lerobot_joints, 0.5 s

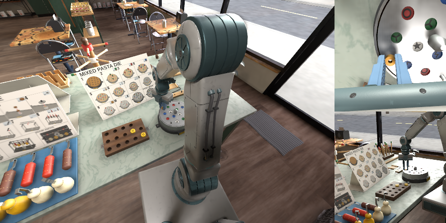R joints 5 13 6 121 -2 45 57, 459 9 90, 0 1 -100, -81 -59 0, 16. Torso joints 441. Camera -3 127 627, 61 -19 -77, -30 -95 0
{"j1.pos": 4.5, "j2.pos": 13.4, "j3.pos": 6.4, "j4.pos": 121.4, "j5.pos": -1.7, "j6.pos": 45.4, "j7.pos": 56.8, "grip.pos": 14, "t1.pos": 440.9}

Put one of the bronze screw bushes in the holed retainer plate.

{"j1.pos": 4.4, "j2.pos": 14.5, "j3.pos": 6.3, "j4.pos": 122.0, "j5.pos": -1.8, "j6.pos": 43.6, "j7.pos": 56.9, "grip.pos": 6, "t1.pos": 440.9}
